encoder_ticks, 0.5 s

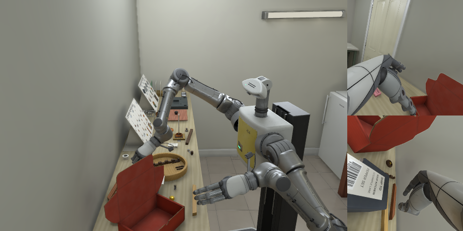R joints 118 44 -120 104 -141 35 -111, 698 -75 132, 50 -21 -84, 64 74 20, 12, tips 15 31 134, 17 70 135, 7 47 80, -11 43 71. L joints -11 62 51 130 -112 63 -107, 479 434 308, 70 -51 -50, -69 -67 -28, 104, tips 9 10 133, 25 -112 135, 6 -113 135, -11 -113 131. Torso joints 675. Base. Camera 752 1268 948, -18 -91 -37, -98 20 -2
3395,2553,682,3235,440,2443,788,12,15,31,134,17,70,135,7,47,80,-11,43,71,1928,2752,2630,3523,769,2768,833,104,9,10,133,25,-112,135,6,-113,135,-11,-113,131,675,0,0,2048

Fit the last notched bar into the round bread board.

3371,2460,608,3030,457,2069,713,11,15,31,134,17,70,136,7,47,80,-11,43,70,1927,2751,2630,3523,769,2767,831,104,9,10,133,25,-112,135,6,-113,135,-11,-113,131,676,0,0,2048
